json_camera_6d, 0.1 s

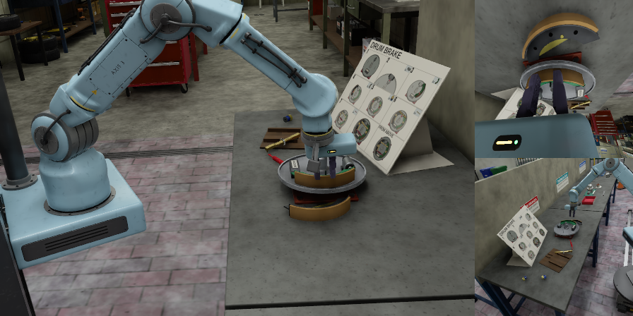R 183 34 1092, 14 82 55, -99 11 8, 22. Base. Camera 580, -7 -91 -40
{"arm": {"position": [0.183, 0.034, 1.092], "rotation": [-0.006, 0.561, -0.828, -0.990, 0.111, 0.082], "gripper": 0.022}, "base": [0.000, 0.000, 0.000]}

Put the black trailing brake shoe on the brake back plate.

{"arm": {"position": [0.185, 0.037, 1.087], "rotation": [-0.155, 0.583, -0.798, -0.971, 0.058, 0.231], "gripper": 0.022}, "base": [0.000, 0.000, 0.000]}
